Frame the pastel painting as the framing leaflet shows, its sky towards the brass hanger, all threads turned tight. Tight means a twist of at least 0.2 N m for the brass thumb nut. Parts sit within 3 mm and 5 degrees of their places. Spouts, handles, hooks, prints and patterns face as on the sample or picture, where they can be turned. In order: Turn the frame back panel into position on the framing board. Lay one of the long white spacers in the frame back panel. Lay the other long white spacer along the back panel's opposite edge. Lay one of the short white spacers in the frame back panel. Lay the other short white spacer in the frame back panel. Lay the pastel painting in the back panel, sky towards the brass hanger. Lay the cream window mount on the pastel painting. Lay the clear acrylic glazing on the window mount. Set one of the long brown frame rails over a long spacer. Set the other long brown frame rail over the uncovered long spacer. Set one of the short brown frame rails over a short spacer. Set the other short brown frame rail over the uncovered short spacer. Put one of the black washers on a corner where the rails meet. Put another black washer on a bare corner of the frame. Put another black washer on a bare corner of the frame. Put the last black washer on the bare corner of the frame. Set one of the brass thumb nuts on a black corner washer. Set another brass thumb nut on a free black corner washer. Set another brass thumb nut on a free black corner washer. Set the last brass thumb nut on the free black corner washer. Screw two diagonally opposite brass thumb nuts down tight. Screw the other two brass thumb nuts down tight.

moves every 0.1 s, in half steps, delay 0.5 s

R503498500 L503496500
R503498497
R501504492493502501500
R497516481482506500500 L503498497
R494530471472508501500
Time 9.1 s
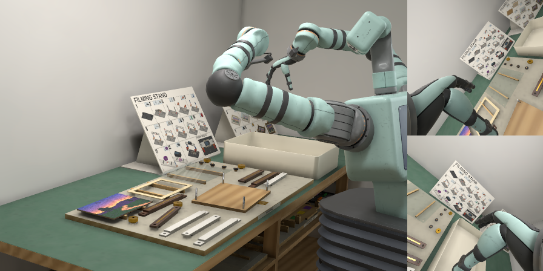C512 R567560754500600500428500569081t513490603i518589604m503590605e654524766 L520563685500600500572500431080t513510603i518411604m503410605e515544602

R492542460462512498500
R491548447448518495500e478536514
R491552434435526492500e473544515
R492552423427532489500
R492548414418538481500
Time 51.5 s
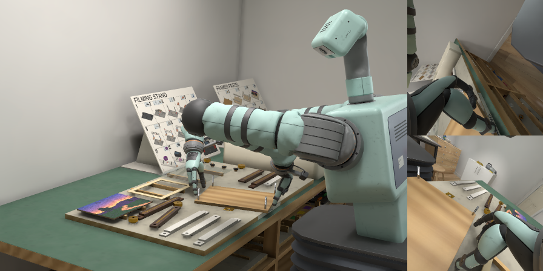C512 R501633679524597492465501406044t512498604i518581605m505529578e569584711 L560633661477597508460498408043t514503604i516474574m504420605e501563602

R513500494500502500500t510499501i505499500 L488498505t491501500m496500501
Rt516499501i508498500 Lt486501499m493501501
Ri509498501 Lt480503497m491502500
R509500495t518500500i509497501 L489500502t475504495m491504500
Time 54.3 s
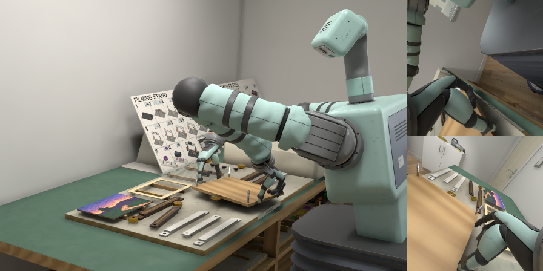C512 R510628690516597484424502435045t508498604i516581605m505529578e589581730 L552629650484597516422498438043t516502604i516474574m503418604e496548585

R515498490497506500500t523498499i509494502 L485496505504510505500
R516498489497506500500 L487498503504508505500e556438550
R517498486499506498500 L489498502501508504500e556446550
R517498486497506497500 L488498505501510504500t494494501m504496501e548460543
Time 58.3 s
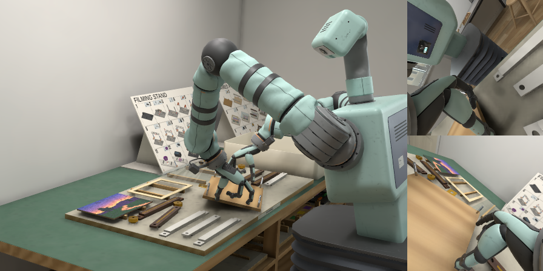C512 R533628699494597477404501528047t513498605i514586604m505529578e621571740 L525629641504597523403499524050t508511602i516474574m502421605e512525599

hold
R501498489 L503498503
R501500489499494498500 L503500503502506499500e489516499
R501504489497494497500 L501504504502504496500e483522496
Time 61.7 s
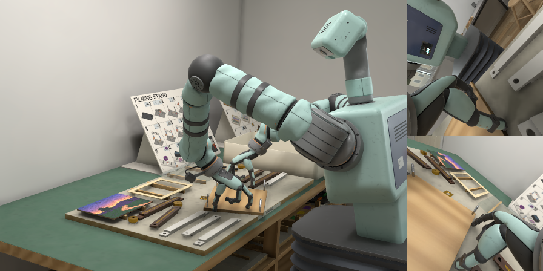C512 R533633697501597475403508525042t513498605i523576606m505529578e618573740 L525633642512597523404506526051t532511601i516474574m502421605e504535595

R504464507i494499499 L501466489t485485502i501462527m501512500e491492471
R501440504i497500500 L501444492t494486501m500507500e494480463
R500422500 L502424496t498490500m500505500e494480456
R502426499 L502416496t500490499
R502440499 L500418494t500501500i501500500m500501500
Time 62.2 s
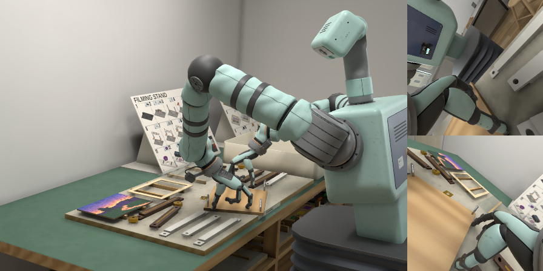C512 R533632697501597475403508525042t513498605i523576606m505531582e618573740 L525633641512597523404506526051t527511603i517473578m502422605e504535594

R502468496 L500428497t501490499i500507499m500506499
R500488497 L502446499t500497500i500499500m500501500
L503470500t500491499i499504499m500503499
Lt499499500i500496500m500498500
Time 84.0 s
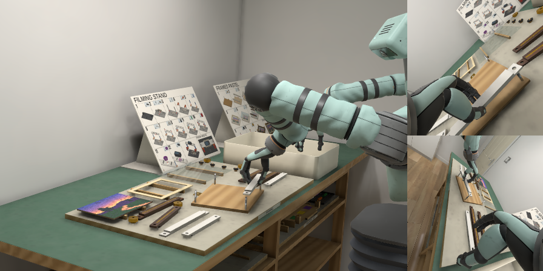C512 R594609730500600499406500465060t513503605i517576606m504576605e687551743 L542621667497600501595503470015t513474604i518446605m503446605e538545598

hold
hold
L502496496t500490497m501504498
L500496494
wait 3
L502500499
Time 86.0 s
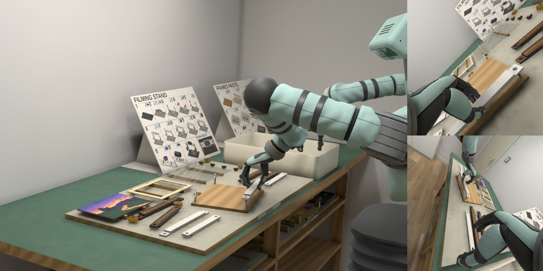C512 R594609730500600499406500465060t513503605i517576606m504576605e687551743 L542624667497600501595503470015t513474604i518447605m504446604e538548598

L503516497
L502526499
L500528497
L500524497
L500514497
hold
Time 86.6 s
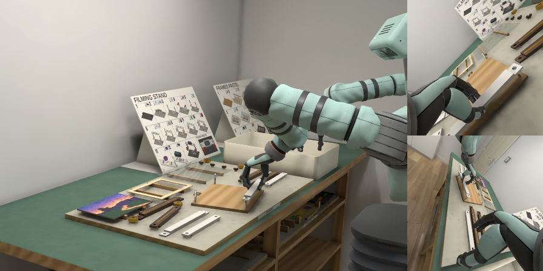C512 R594609730500600499406500465060t513503605i517576606m504576605e687551743 L542626667497600501595503470015t513474604i518446605m504446604e538548598

hold
hold
hold
Lt501495499i500504499m500502500
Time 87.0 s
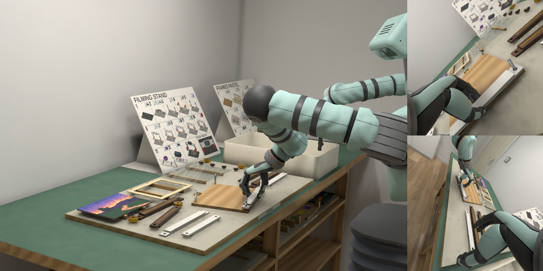C512 R594609730500600499406500465060t513503605i517576606m504576605e687551743 L542632667497600501595503470015t513474604i518447605m504446604e537552600

Lt499500500i500501500m500501500
Lt500501500i500499500m500499500
Lt500501500i500498500m500498500
Lt500502500i500497500m500497500
L502494499t500502500i500497500m500497500
L503476497t500504500i500496500m500497500
L499456493t500504500i500496500m500497500
L484436482500502500500t500504500m500497500
L469428466500504500500
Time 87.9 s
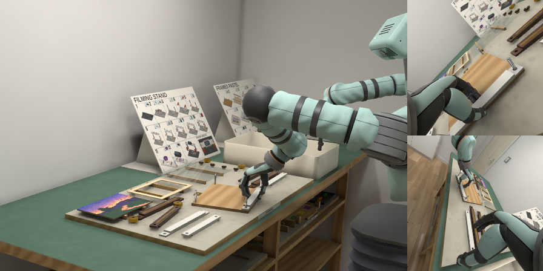C512 R594609730500600499406500465060t513503605i517576606m504576605e687551743 L542632667497600501595503470019t512476604i518445605m504444605e537553600

L450448445500506500500
L436476428499508498500
L429492424499510498500
L429496424500510500500
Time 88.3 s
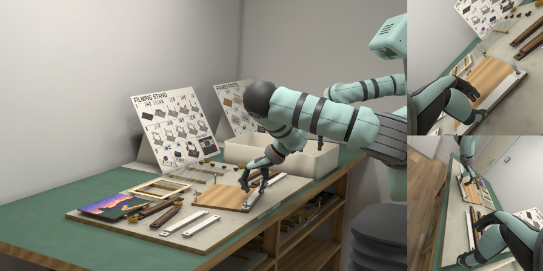C512 R594609730500600499406500465060t513503605i517576606m504576605e687551743 L542626666497600501595503469027t512480604i518440605m504441605e537550598

L429498424499508498500
L429498424499508498500e508504414
L429498424500508500500
L429496424500508500500
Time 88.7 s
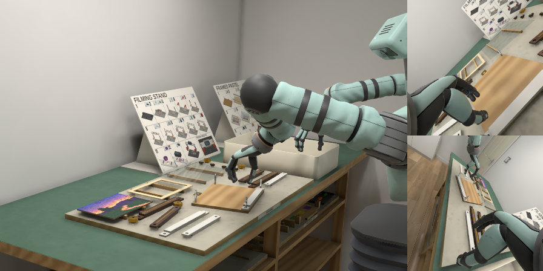C512 R594609730500600499406499465060t513503605i517576606m504576605e687551743 L530617653498600501593502464030t512482604i518439605m504439605e534544581

L429498424499508498500
L431502425499510498500
L438522434500508500500
L452544447498506501500
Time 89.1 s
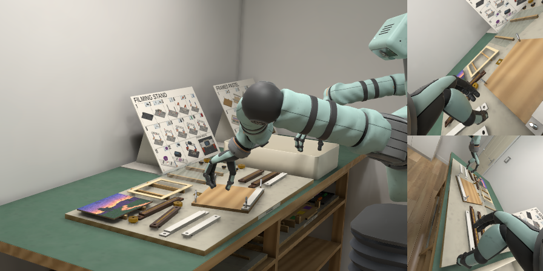C512 R594609730500600499406500465060t513503605i517576606m504576605e687551743 L514617637499600501591501458030t512482604i518439605m504439605e534546559

L473548468
L491540489
L500522497
L502504499500500500500
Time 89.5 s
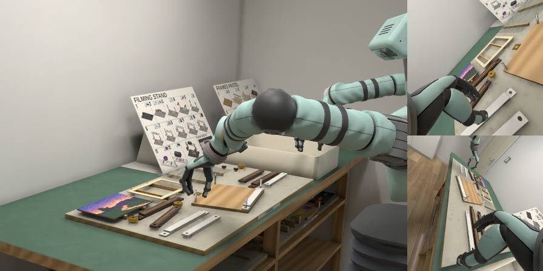C512 R594608729500600499406500465060t513503605i517576606m504576605e687551743 L498618621500600500588500452030t512482604i518439605m504439605e538548542

L503496500
hold
hold
hold
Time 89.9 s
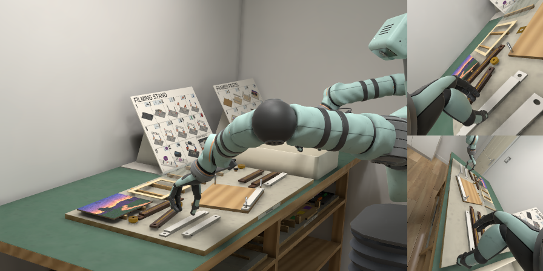C512 R594609729500600499406500465060t513503605i517576606m504576605e687551743 L493628615500600500587500450030t512482604i518439605m504439605e539553540

hold
hold
L503496500
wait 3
L502512499
L503524500
L503524500
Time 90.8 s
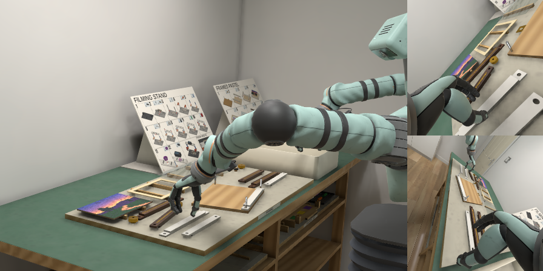C512 R594608729500600499406500465060t513503605i517576606m504576605e687551743 L493628615500600500587500450030t512482604i518439605m504439605e538553540

L502520499e495504510
L503510497
hold
hold
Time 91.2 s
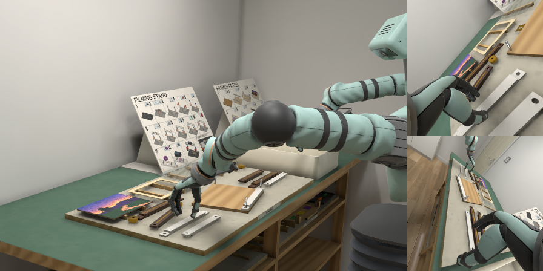C512 R594608729500600499406500465060t513503605i517576606m504576605e687551743 L493631615500600500587500450030t512482604i518439605m504439605e538554540

L502498499
hold
hold
hold
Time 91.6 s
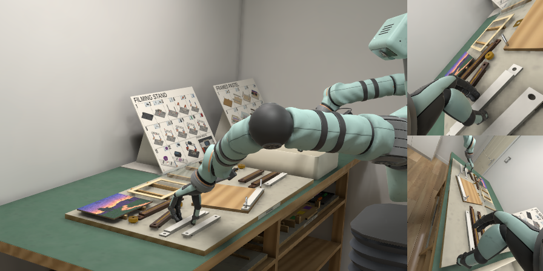C512 R594608729500600499406500465060t513503605i517576606m504576605e687551743 L493634615500600500587500450030t512482604i518439605m504439605e537555542

Lt500495500i500505500m499505500
Lt500490500i500510500m499510500
Lt501497500i500502500m499500500
Lt501493499i500504499m500501500
Lt501489497i500507498m501502499
Lt501487497i500509498m501505499
Lt501489497
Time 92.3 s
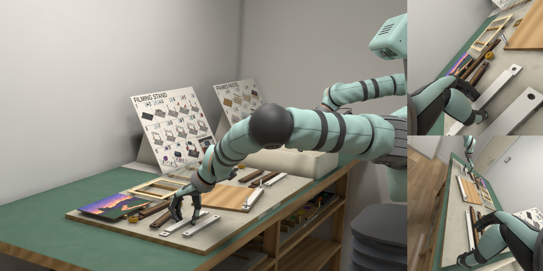C512 R594608729500600499406500465060t513503605i517576606m504576605e687551743 L493635615500600500587500450026t512480604i518442605m503441605e537555542

Lt501489497m500504499
Li499509498
hold
Li499508497
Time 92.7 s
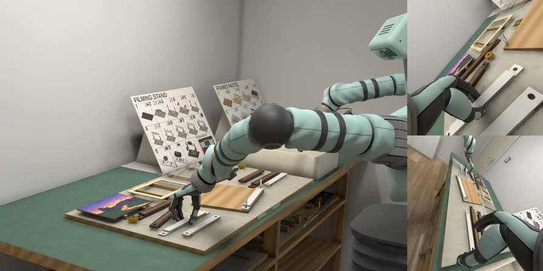C512 R594608729500600499406500465060t513503605i517576606m504576605e687551743 L493635615500600500587500450016t513474604i518446605m503444605e537555542

L502488499
L502472499
L504450505
L506426513
L510424536501496502500
L516446568501492502500
L521470590500490500500
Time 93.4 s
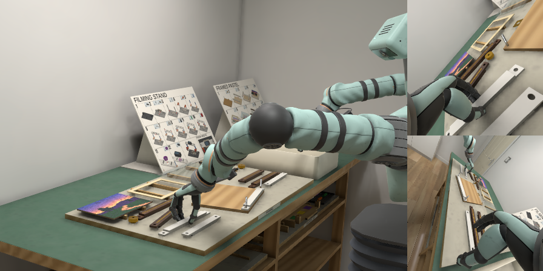C512 R594609730500600499406500465060t513503605i517576606m504576605e687551743 L493634615500600500587500450015t513474604i518446605m504445605e537555541

L522486600500488500500e474496596
L523496601500488503500e479498602
L525498600501490504500e486502607
L526496598501490502500
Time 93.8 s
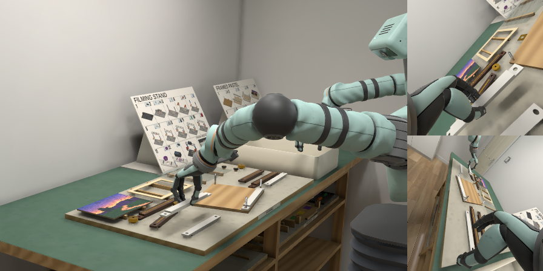C512 R594608729500600500406500465060t513503605i517576606m504576605e687551743 L494620619500600500587501451015t513474604i518446605m504445605e538550542

L524496598501488502500
L524496598501488502500t502488497
L524496598503488503500
L520502585503490503500
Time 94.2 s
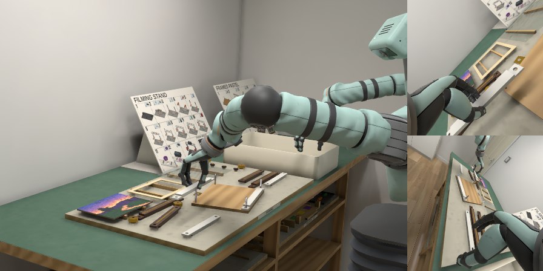C512 R594609730500600499406500465060t513503605i517576606m504576605e687551743 L498617641499600500591501459015t513474604i518446605m504445605e533548561

L515512564501494502500
L510514536501496502500
L505510512
L502506499
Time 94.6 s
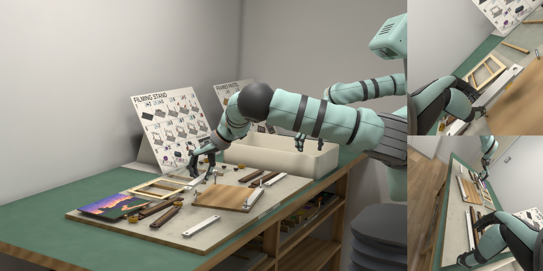C512 R594609730500600500406500465060t513503605i517576606m504576605e687551743 L504617663498600500594501467015t513474604i518446605m504445605e533549584

L500504497
hold
hold
hold
